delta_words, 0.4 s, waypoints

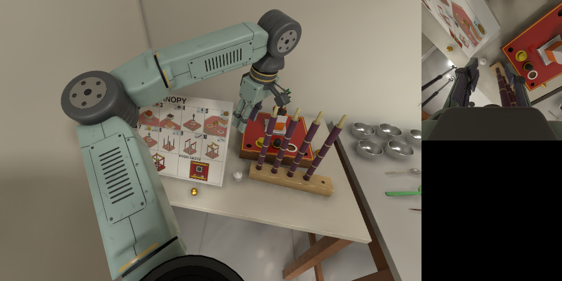R 110 347 447, -10 99 12, 75 -1 66, 54. Base. Head -14 44. Camera 1346, 0 70 72, 100 0 0

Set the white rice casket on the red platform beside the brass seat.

R left 20 down 83 near 53 tipaway 2 cw 8 tipleft 3 B500500500
